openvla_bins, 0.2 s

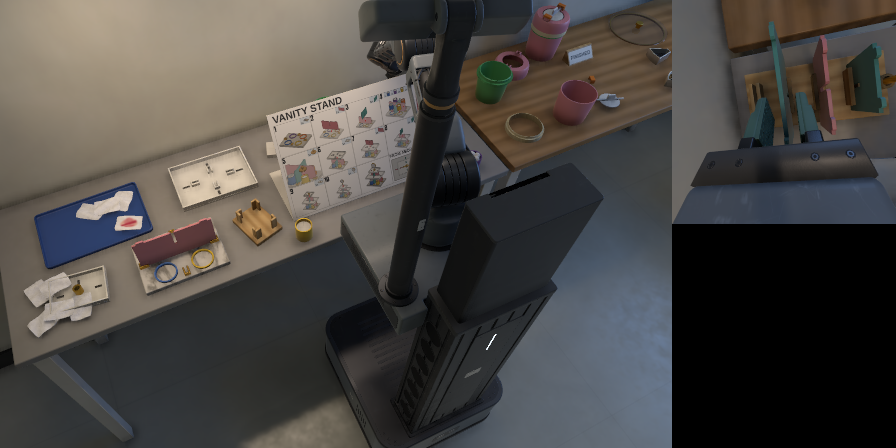R 242 -455 1711, 58 21 79, 44 73 -52, 30. Base. Camera 1219, 1 -59 -81

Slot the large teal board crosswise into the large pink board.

128 128 128 128 128 128 0 128 128 128
